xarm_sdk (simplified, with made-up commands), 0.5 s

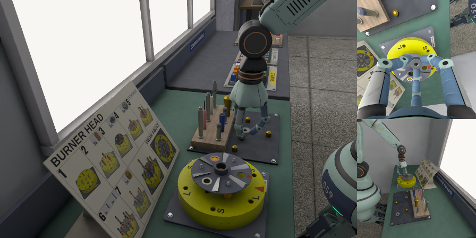R 320 -84 1028, 0 -1 -100, -32 95 -1, 22, tips 0 -19 146, 16 9 146, -17 10 146. Base. Camera 542 529 1448, -5 -86 -51, -99 9 -5
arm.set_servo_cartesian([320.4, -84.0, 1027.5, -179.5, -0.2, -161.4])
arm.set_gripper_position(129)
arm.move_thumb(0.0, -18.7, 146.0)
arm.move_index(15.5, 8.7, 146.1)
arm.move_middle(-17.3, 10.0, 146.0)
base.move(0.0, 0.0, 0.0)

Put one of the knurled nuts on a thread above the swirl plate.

arm.set_servo_cartesian([377.5, 5.4, 1013.8, -179.6, -0.2, -116.3])
arm.set_gripper_position(42)
arm.move_thumb(0.0, -8.4, 141.1)
arm.move_index(2.9, 1.5, 139.3)
arm.move_middle(-4.8, 2.5, 139.6)
base.move(-0.1, 0.3, 0.0)
